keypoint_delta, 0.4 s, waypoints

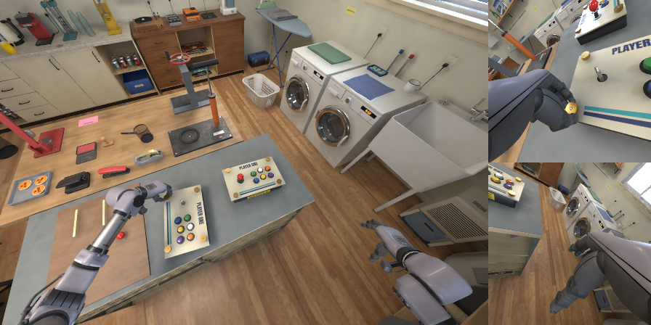R 459 661 81, 0 100 0, 20 0 98, 96, tips 15 -12 123, 26 105 124, 5 106 125, -16 106 122, -40 102 103. L -392 782 297, -1 100 0, -58 0 -81, 17, tips 14 -30 124, 22 -63 126, 5 -61 125, -12 -41 57, -27 -39 52. Base. Head 11 57. Camera 855, 0 84 54, 100 0 0

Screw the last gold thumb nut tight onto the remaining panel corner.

R501500500 L499500501502500527502500470t504473490i499517494m500512495r500499499l500500499 B500500500 E499500
